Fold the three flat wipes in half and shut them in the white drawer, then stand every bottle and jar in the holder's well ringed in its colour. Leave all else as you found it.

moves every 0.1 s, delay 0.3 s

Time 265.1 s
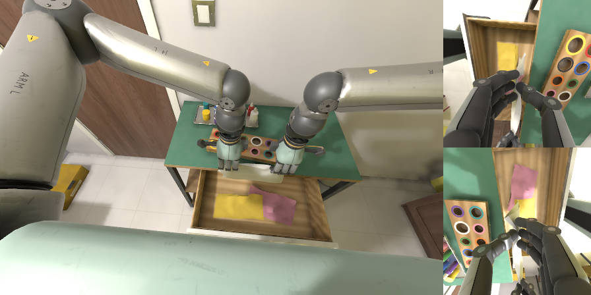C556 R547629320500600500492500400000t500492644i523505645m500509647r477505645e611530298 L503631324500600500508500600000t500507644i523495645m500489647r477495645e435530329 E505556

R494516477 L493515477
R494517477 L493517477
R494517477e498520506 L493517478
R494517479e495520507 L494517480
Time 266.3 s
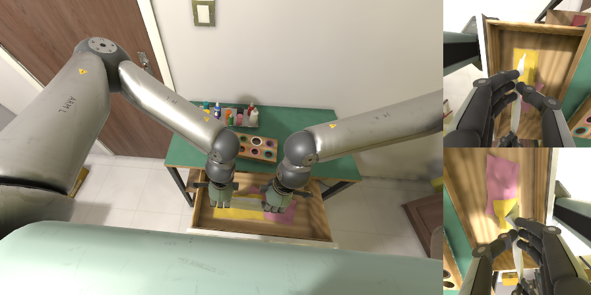C556 R541654295500600499491499400000t500492644i523505645m500509647r477505645e603550307 L497655299500600499509501600000t500507644i523495645m500489647r477495645e440550331 E505556

R498522490499500500500 L498523490499500500500e502518499
R498520493 L498521493e502514499
R498518495 L498518495
R499515497 L499515498
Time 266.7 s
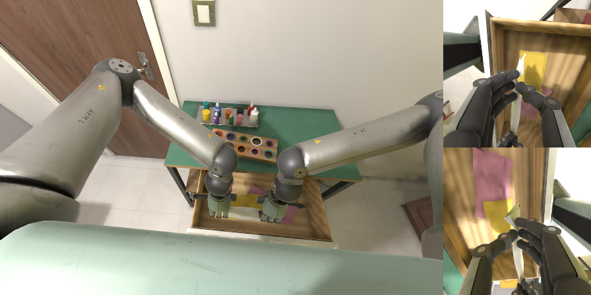C556 R540665290499600498491498400000t500492644i523505645m500509647r477505645e602559307 L496666294500600497509503600000t500507644i523495645m500489647r477495645e442559331 E505556

R500513498 L499513499
R500512499 L500512500
R499511499 L500511499
R499510500500500500500 L499510499
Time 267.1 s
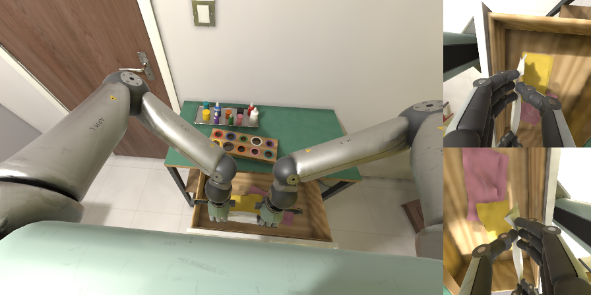C556 R539673289500600497491497400000t500492644i523505645m500509647r477505645e601565307 L495674293499600497509503600000t500507644i523495645m500489647r477495645e443564330 E505556

R499509500 L499509500
R499508501 L500509500
R500508500 L500508501
R500508501 L500507502
